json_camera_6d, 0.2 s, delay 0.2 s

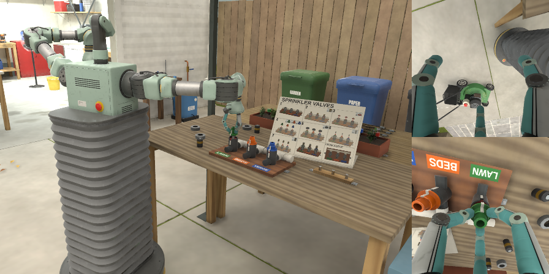R 139 -38 1715, -2 95 33, -45 -30 84, 26, tips 0 -21 146, 19 10 145, -18 9 146. L -663 -348 2008, -2 95 32, 88 17 -44, 142, tips 0 82 147, 71 -41 147, -71 -41 147. Base. Camera 644, 2 -95 -32
{"right": {"position": [0.139, -0.038, 1.715], "rotation": [-0.892, 0.129, -0.434, -0.452, -0.299, 0.840], "gripper": 0.026, "thumb": [0.000, -0.021, 0.146], "index": [0.019, 0.010, 0.145], "middle": [-0.018, 0.009, 0.146]}, "left": {"position": [-0.663, -0.348, 2.008], "rotation": [0.471, -0.275, 0.838, 0.882, 0.166, -0.441], "gripper": 0.142, "thumb": [0.000, 0.082, 0.147], "index": [0.071, -0.041, 0.147], "middle": [-0.071, -0.041, 0.147]}, "base": [0.000, 0.000, 0.000]}

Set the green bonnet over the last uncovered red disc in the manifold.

{"right": {"position": [0.139, -0.026, 1.719], "rotation": [-0.892, 0.129, -0.434, -0.452, -0.299, 0.840], "gripper": 0.011, "thumb": [0.000, -0.007, 0.140], "index": [0.003, -0.002, 0.136], "middle": [-0.004, 0.001, 0.138]}, "left": {"position": [-0.663, -0.348, 2.008], "rotation": [0.471, -0.276, 0.838, 0.882, 0.166, -0.441], "gripper": 0.142, "thumb": [0.000, 0.082, 0.147], "index": [0.071, -0.041, 0.147], "middle": [-0.071, -0.041, 0.147]}, "base": [0.000, 0.000, 0.000]}
